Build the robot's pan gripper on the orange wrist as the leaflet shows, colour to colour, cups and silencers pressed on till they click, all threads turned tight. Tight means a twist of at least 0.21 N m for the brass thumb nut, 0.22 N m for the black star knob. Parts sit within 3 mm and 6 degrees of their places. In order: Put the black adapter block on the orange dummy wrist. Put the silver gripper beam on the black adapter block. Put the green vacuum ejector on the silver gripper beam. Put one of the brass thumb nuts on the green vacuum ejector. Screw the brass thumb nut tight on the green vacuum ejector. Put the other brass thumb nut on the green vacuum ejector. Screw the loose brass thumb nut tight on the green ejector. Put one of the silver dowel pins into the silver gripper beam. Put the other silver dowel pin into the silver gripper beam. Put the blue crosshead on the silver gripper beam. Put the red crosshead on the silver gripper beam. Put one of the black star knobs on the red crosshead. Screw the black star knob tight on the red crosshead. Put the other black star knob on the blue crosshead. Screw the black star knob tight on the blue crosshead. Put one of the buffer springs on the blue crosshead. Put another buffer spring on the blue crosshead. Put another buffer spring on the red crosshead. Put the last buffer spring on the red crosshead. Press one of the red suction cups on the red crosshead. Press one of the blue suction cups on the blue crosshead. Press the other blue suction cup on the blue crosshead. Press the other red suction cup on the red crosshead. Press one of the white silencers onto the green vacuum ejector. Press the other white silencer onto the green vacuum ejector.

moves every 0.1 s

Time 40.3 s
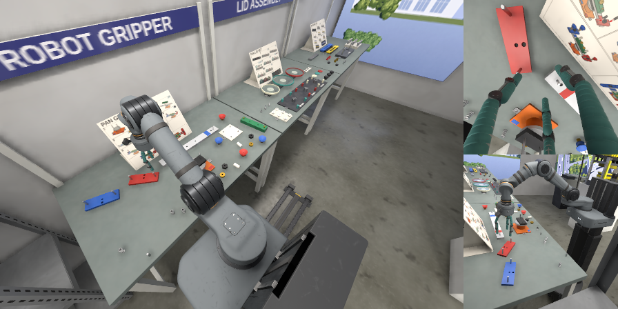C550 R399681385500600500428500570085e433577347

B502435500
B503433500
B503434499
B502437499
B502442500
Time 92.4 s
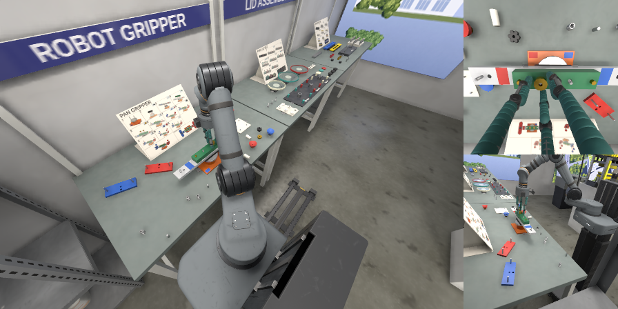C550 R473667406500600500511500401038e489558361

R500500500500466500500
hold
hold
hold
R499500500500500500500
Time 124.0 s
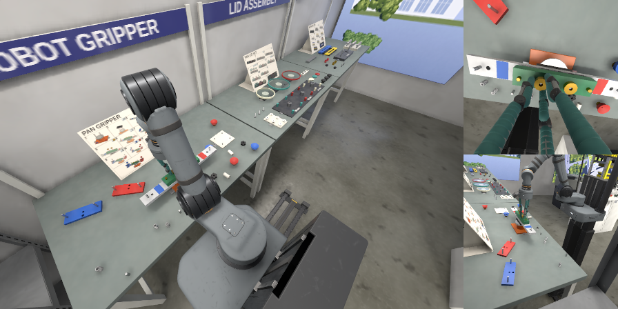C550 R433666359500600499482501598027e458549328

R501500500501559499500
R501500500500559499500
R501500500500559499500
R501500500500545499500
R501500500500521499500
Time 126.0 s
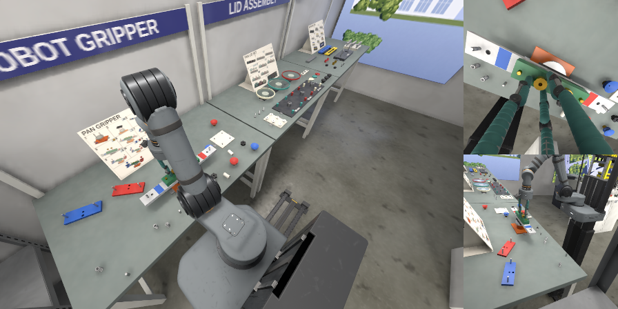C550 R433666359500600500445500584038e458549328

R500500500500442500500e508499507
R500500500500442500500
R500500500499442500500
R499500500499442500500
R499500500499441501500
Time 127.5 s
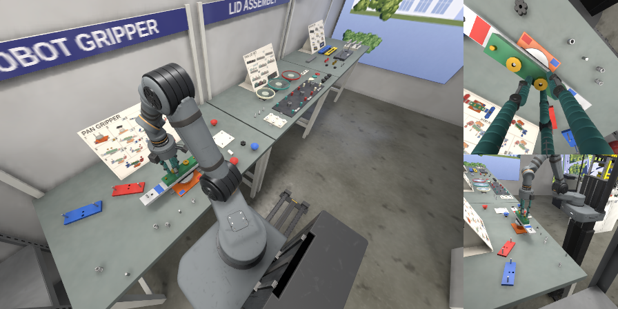C550 R433666360500600500569500427038e466550335

R500500500499478500500
hold
R500500500500500500500
hold
hold
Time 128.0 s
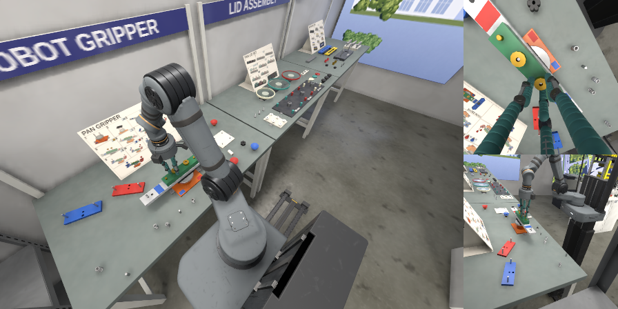C550 R433666360500600500577500436028e466550336

hold
hold
R500501500500513500500
R500501500500537500500
R500501500500554500500
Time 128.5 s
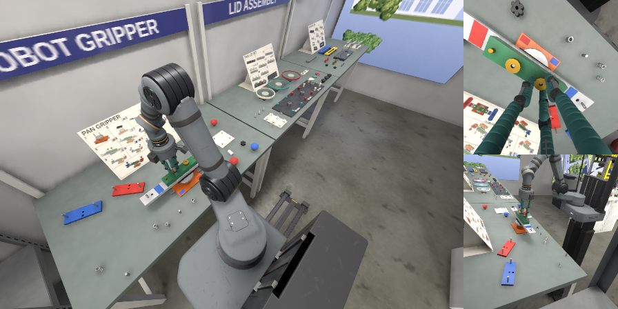C550 R433666360500600500549500413027e466550335

R500501500500559500500
R500501500500560500500
R500501500500560500500
R500501500500559500500
R500501500500559500500
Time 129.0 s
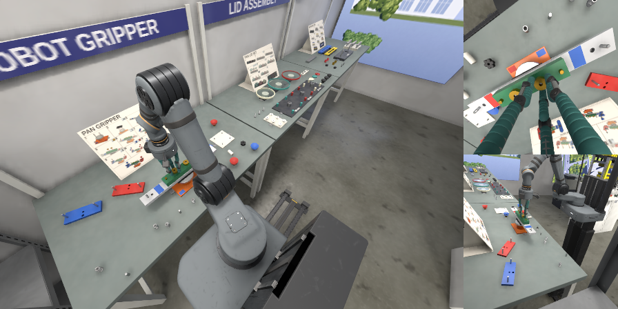C550 R433666360500600500442500419027e463549334

R500501500500560500500
R500501500500559500500
R500501500500559500500
R500501500500559500500
R500501500500559500500
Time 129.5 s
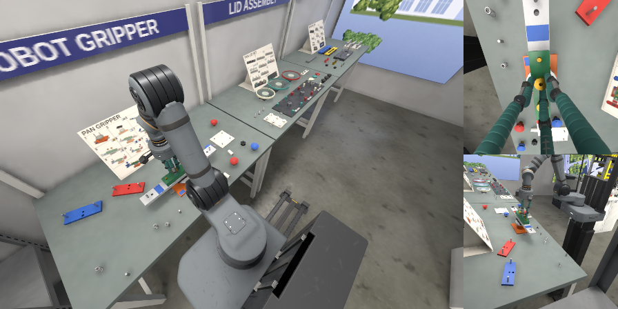C550 R433666359500600499401500517027e461549332

R500501500500559500500
R500501500500560500500
R500501500500559500500
R500501501500559500500
R500501501500559500500
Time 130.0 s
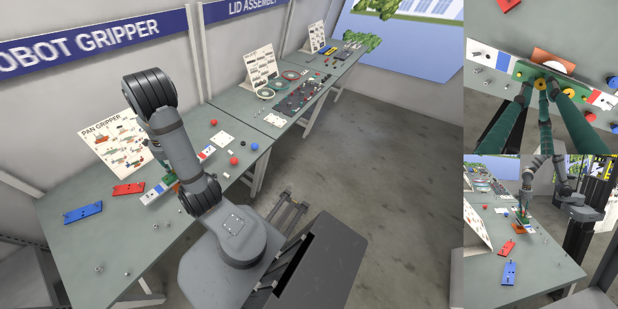C550 R433666359500600500473500596027e458549329

R500501501500559500500
R500501501500559500500
R501501501500560500500
R501501501500560500500
R501501501500546500500
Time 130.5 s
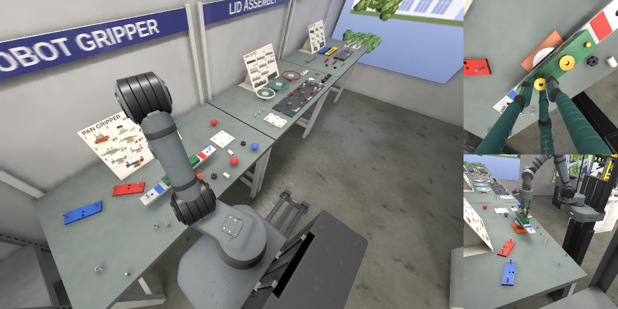C550 R433666359500600500573500568027e456550326

R501501501500522499500
hold
hold
hold
R501501501500500500511
hold
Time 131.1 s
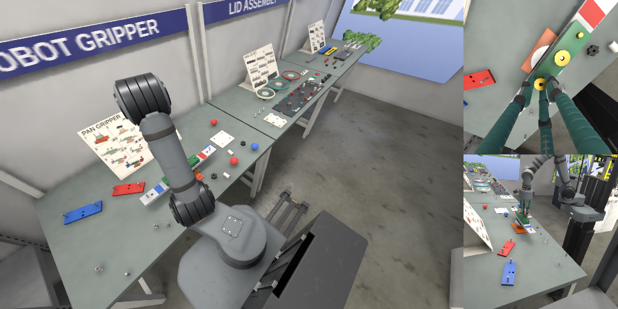C550 R433666359500600500580501559027e455550325

hold
R501500501
hold
hold
R499500500500486500500
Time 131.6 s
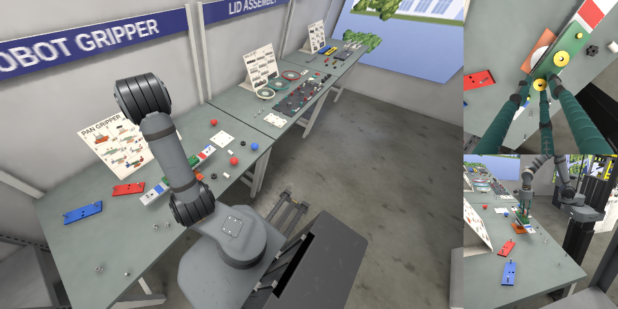C550 R433666359500600500580500559038e455550326

R500500500500462500500
R500500500500446500500
R500500500500441500500
R500500500500441500500
R500500500500441500500
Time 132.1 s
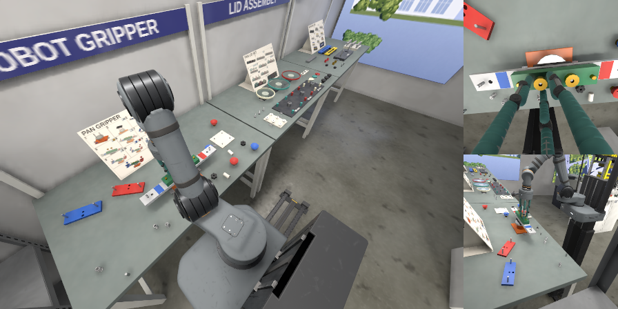C550 R433666359500600500499500600038e457550327

R500500500500442500500e507499508
R500500500499441500500
R501500501499441500500
R500500500499441500500
R499500499499442500500
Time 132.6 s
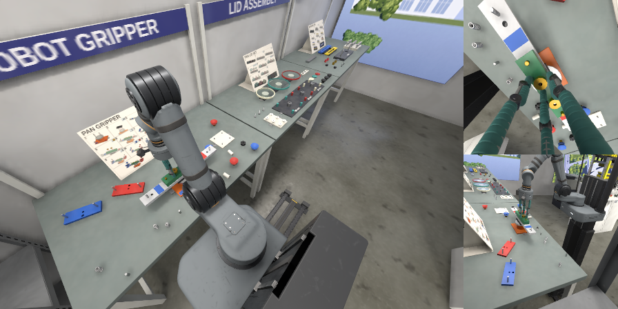C550 R433666359501600500410501543038e460549331

R499500500500441501500
R500500500500441501500
R501500500499442500500
R500500500499441500500
R499501500500441500500
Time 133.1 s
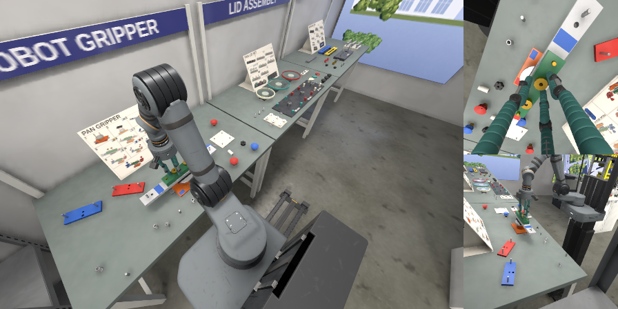C550 R433666359500600500422500437038e463549333

R500500500500441500500
R500500500499441500500
R500500500499442500500
R500500500500442500500
R500500500500441500500
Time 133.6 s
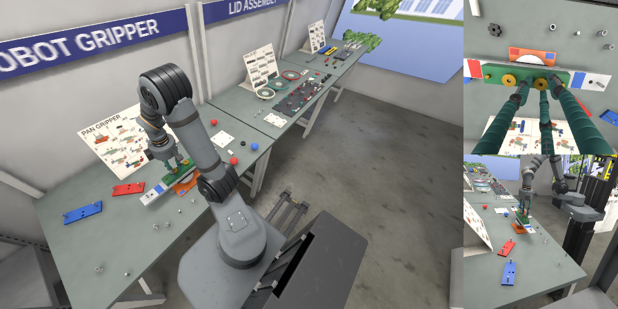C550 R433666359500600500512500401038e465550335

R500500500500441500500
R500500500500455500478
R500500500500478500500
hold
hold
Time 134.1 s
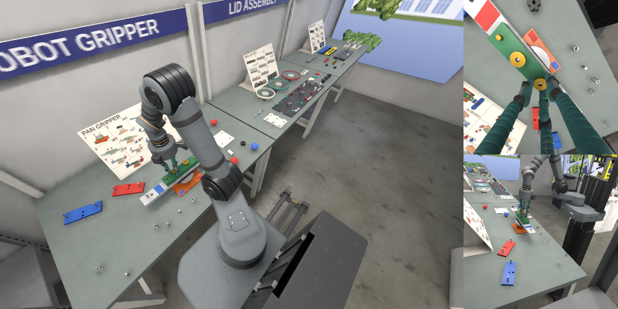C550 R433666359500600500577500436028e466550336

hold
hold
hold
hold
R500500501500514500500
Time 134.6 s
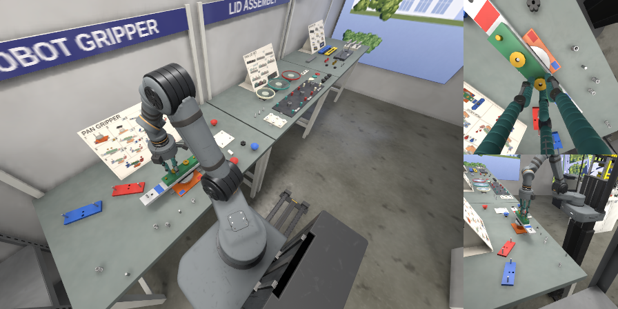C550 R433666359500600500577500436027e466550336

R500500501500537500500
R500500501500553500500
R500500501500559500500
R500500500500560500500
R500500500500560500500
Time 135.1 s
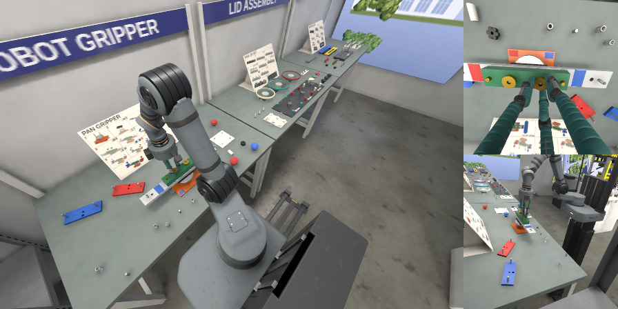C550 R433666359500600500494500400027e464550335

R500500500500559500500
R501500500500558500500
R501500500500560500500
R501500500500559500500
R501500500500559500500
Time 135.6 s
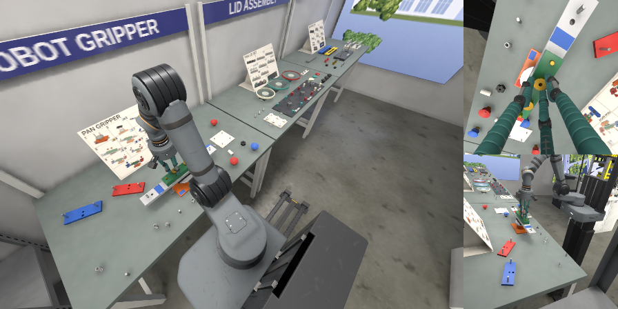C550 R433666360500600500407500463027e462549333

R501500500500558500500
R501500500501558500500
R501500500501559500500
R500500500501559500500
R500500500501559500500
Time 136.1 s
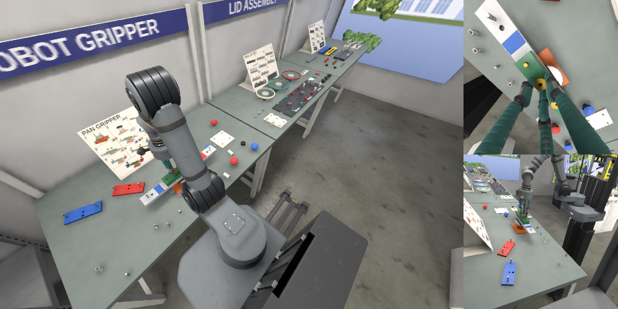C550 R433667359500600499419500559027e459549330

R500500500501558500500
R500500500501559500500
R500500500500559500500
R500500500500558500500
R500500500500559499500
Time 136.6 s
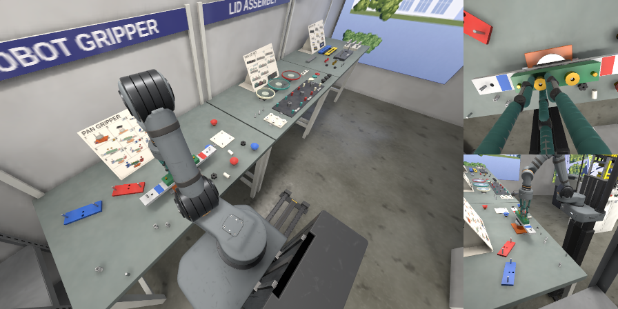C550 R433667359500600500528501596027e457550327

R500500500500559499500
R500500500500545499500
R500500501500522499500
hold
hold
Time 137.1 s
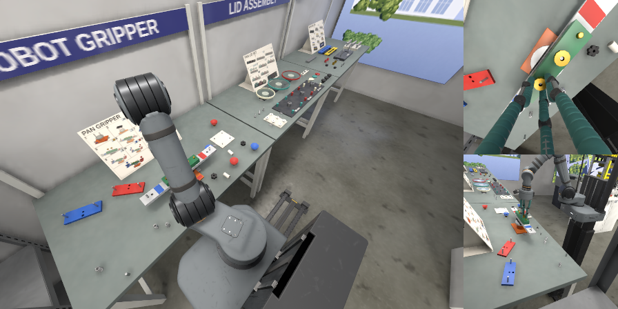C550 R433667359500600500580500560027e455550326

R500500501500500500511
hold
hold
hold
R500500499500495499500
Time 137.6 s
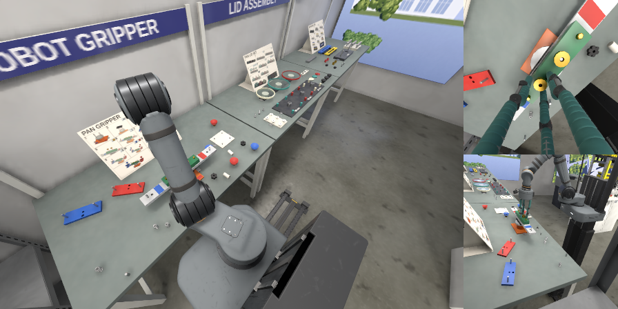C550 R433667360500600500580500560038e455550326

R500500499500475500500
R500500500500454500500
R500500500500444500500
R500500500500442500500
R500500500500440500500
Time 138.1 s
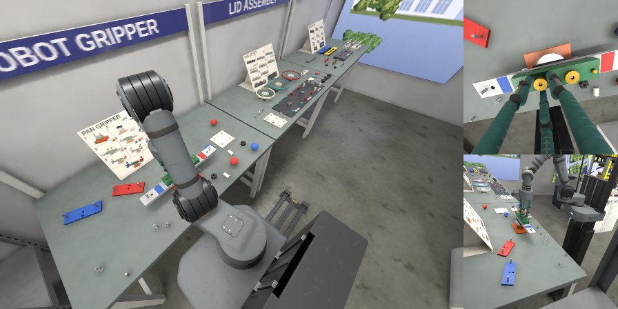C550 R433667359500600500512500599038e456550327

R500500500499441500500e507498508
R500500500499442500500
R501500500499441500500
R500500500500442500500
R500500500500442501500
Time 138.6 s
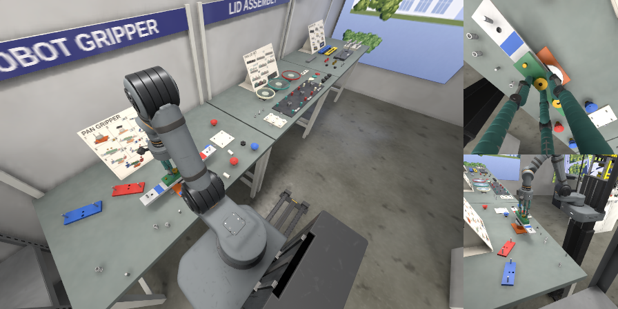C550 R433667359501600500416500554038e459549330

R500500500499441500500
R500500500499442500500
R499500500499442500500
R500500500499442500500
R500500500500442500500
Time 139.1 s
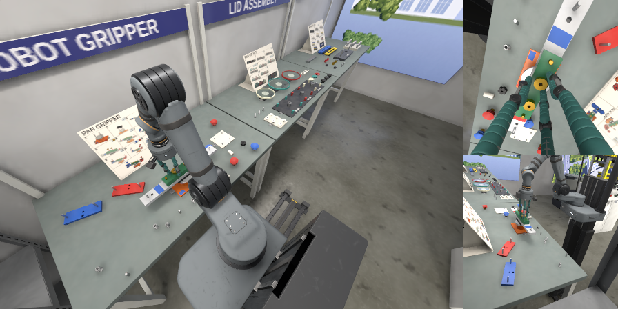C550 R433667360501600500414500449038e462549333

R500500500500441500500
R500500500499441500500
R500500500499441500500
R500500500499442500500
R500500500500442500500
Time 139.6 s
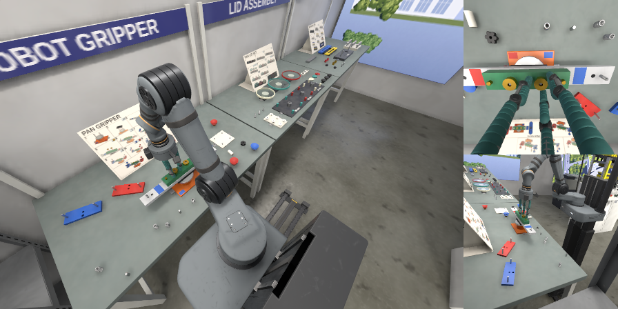C550 R433667359500600500509500400038e464550335

R500500500500442500500
R500500500500441500500
R500500500499442500500
R500500500499441500500
R500500500500441500500
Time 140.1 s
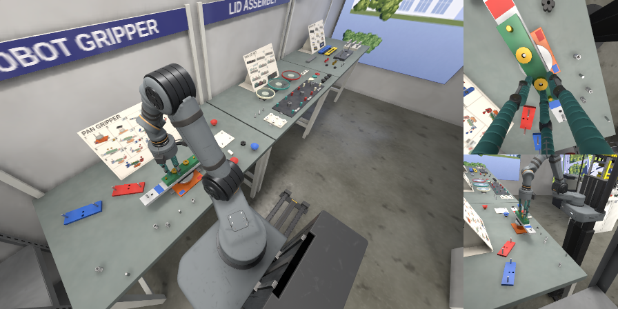C550 R433667360500600500589500454038e467551336

R500500500500445500478
R500500500500466500500
hold
R500500500500499500500
hold
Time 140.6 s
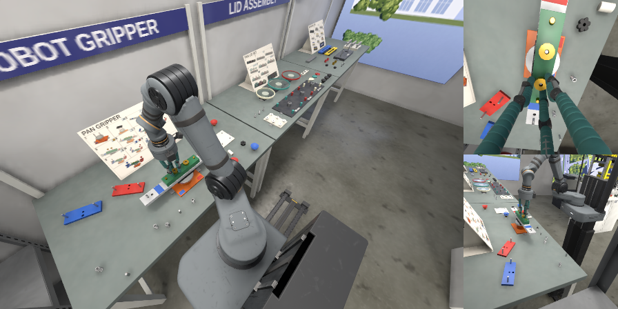C550 R433667360500600500599500516028e467551337

hold
R500500499500504500500
R500500499500525500500
R500500500500547500500
R500500500500557500500
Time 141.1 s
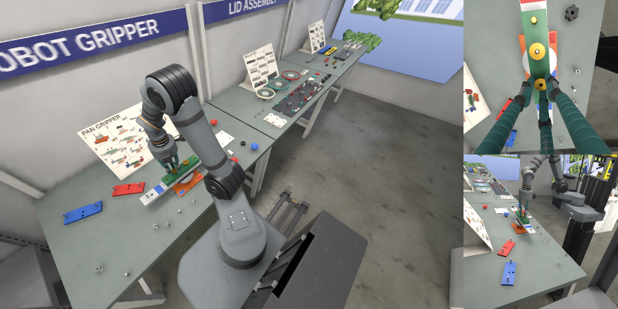C550 R433667360500600500598500479027e467551336

R500500500500559500500
R500500500500560500500
R500500500500559500500
R499500500500559500500
R499500500500559500500
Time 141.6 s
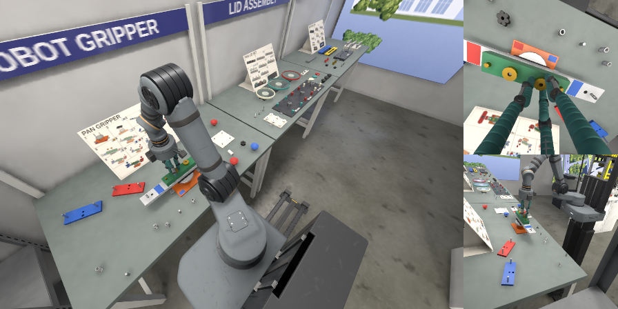C550 R433667360500600500524499403027e465550335

R499500500500559500500
R499500500501559500500
R499500500501559500500
R500500500500559500500
R500500501500559500500
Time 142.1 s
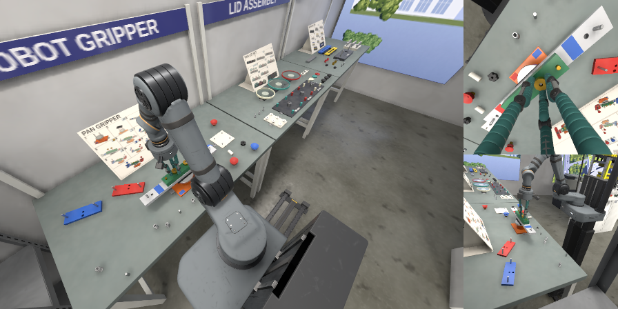C550 R433667359500600500422500437027e462549333

R500500501500559500500
R500500501500559500500
R500500501500558500500
R500500501501559500500
R500500501501556500500
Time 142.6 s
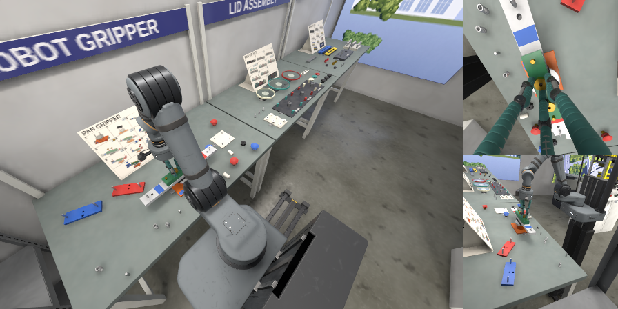C550 R433667359500600499409500542027e460549331

R501500501500535500500
hold
hold
R501500501500515500500
R501500501500531500500
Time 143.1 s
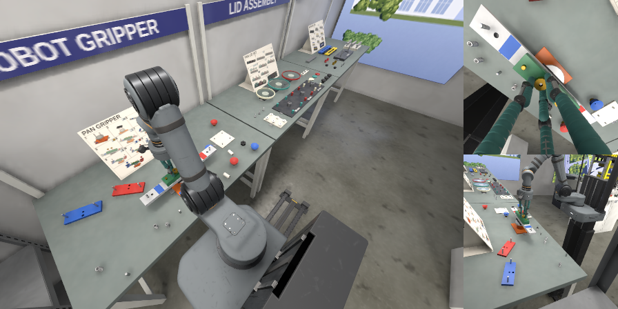C550 R433667359500600499428500570027e459549330

R501500501500536500500
R501500501500537500500
R501500501500536500500
R501500501500537500500
R501500501500537500500
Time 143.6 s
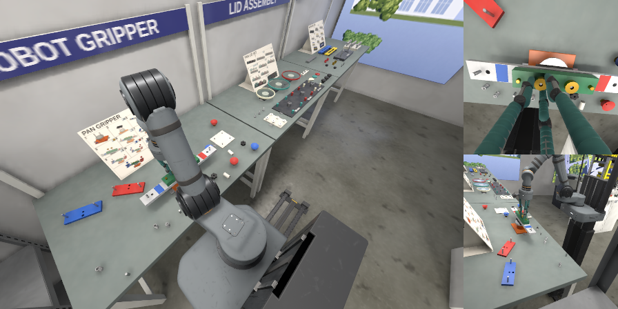C550 R433667360500600500489500599027e457550328

R501500500500537499500
R501500500500537499500
R501500500500535500500
R501500500500522500500
R501500500500509499500
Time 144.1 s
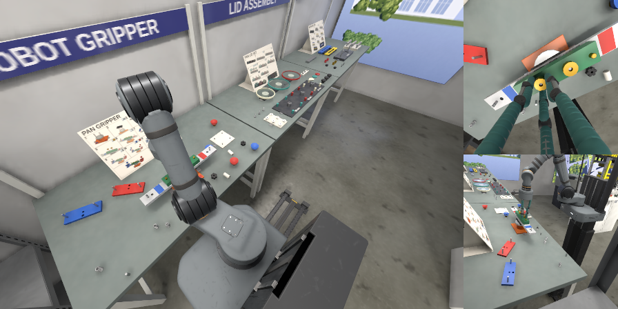C550 R433667360500600500552500585027e456550327

hold
hold
R501500500500502500511
hold
hold
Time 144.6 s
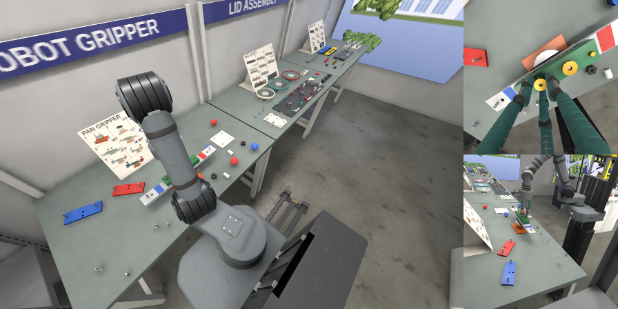C550 R433667360500600500554500584030e456550327

hold
hold
hold
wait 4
R500500499
hold
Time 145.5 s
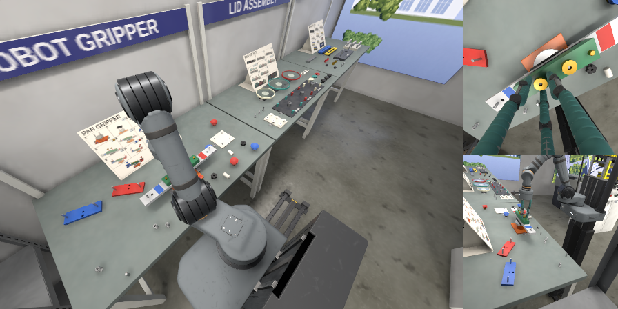C550 R433667359500600500555500584038e456550327

hold
hold
R499486498
R498473492500499500484
R492476475500494500500
R486488457500488500500
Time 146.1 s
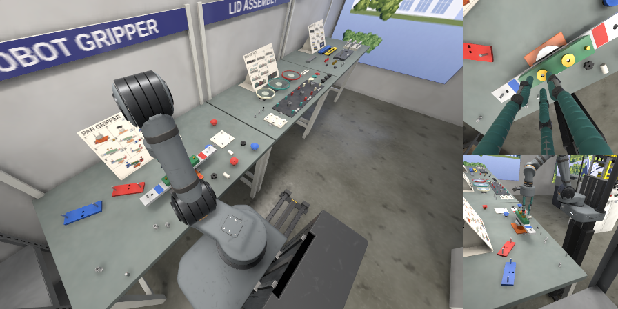C550 R432660357500600500553500585034e458547319

R482499448500485499500e498493469
R482507448500486499500
R483512449499487500500
R484514448499487500500
R484515448499487500500
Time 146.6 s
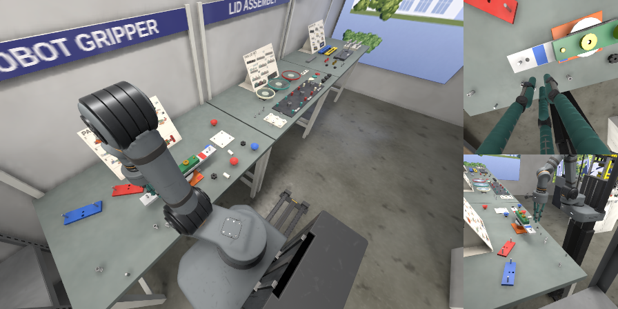C550 R422663326501600500528500596022e454545303

R483515449499487501500
R483515449499487501500
R484515449500487500500
R484515448500486500500e478507466
R484515449499487501500e480509462
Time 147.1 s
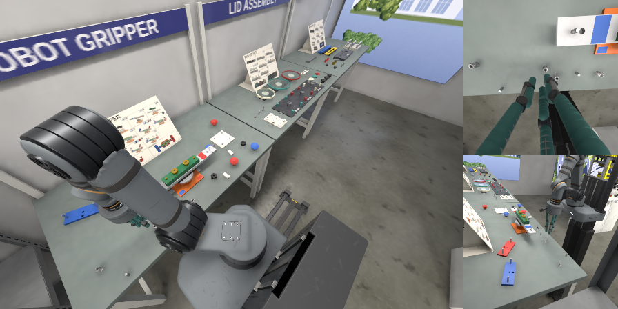C550 R414671298501600500502499600022e443547288

R484515449499487501500e481510463
R484514450500487500500
R484514451500487500500
R485514453500488501500
R487512460499490501500
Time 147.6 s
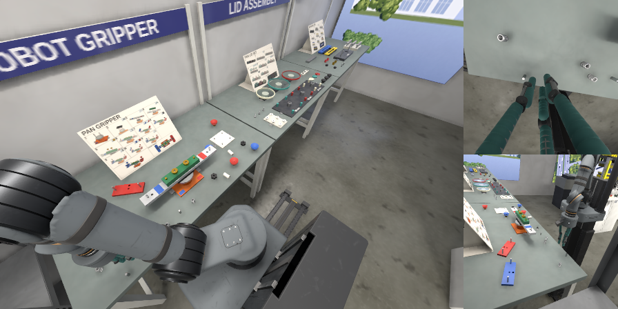C550 R405679271501600501478500598022e432553269

R490508469499492501500
R493506479499494501500
R496504487
R498502494500499500500
R499500498500499500500
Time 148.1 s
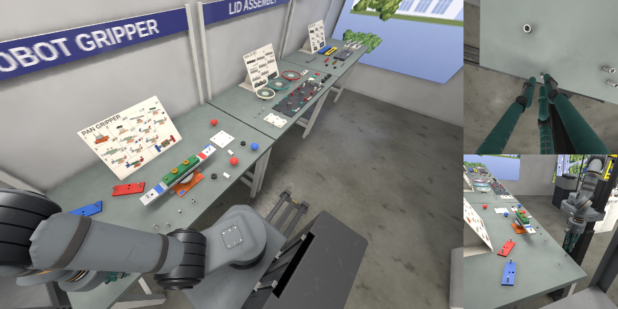C550 R402682261500600500470500595022e429556262

hold
hold
R500500501
hold
hold
hold
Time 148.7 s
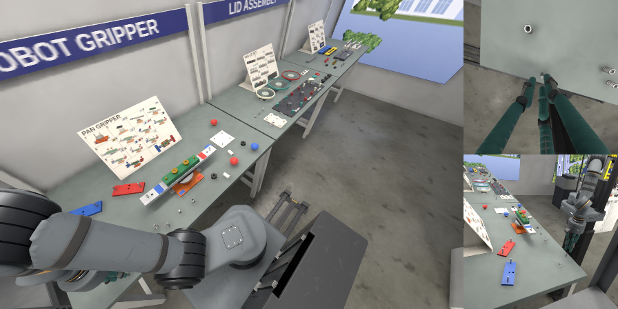C550 R402682261500600500469500595022e429556262

R501509501
R502518502
R502520501
R501518501
R501515500
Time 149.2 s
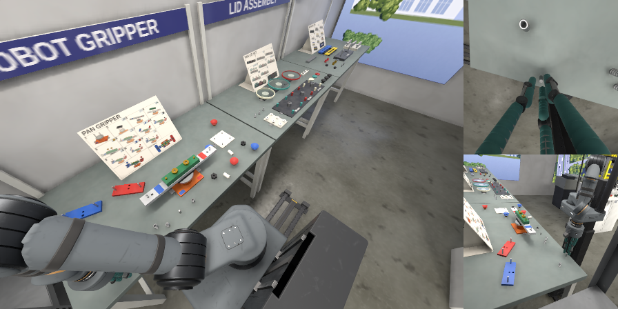C550 R402690261500600500469500595022e423561262

R501512500
R500507500
R500502500
hold
R500500500500500500478
R500500500
